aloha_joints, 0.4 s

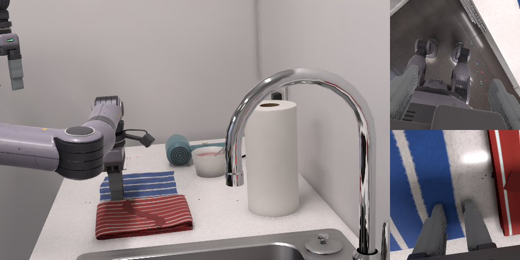R joints 71 65 -70 108 83 -93 -92, 423 -332 13, 3 2 -100, -73 -68 -4, 26. L joints 133 -2 -93 75 133 -97 79, 337 -53 281, 0 0 -100, 0 -100 0, 94. Torso joints 368. Camera -432 -1323 465, 74 63 -23, 64 -77 -7
[2.327, -0.030, -1.621, 1.313, 2.322, -1.690, 1.372, 1.00, 1.248, 1.126, -1.229, 1.879, 1.452, -1.622, -1.601, 0.28, 0.368]

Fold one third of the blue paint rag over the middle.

[2.326, -0.031, -1.621, 1.309, 2.322, -1.692, 1.370, 1.00, 1.245, 1.127, -1.231, 1.879, 1.449, -1.617, -1.602, 0.00, 0.368]
